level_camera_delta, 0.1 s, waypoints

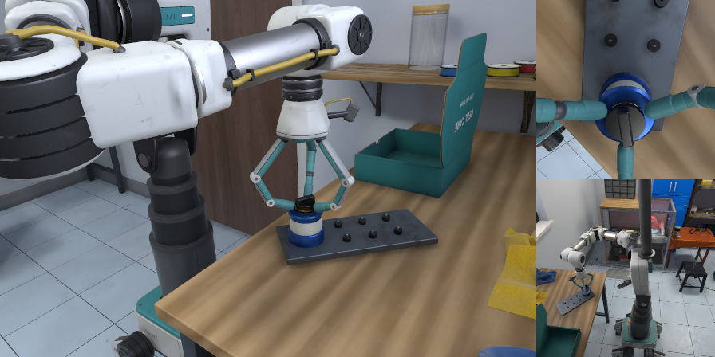R 44 323 578, 0 100 0, -24 0 -97, 37, tips 0 -25 168, 22 13 168, -22 12 168. Camera 379, -2 39 92, 100 6 0

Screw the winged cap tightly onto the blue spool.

R500500500500430500499t500500500i500500500m500500500
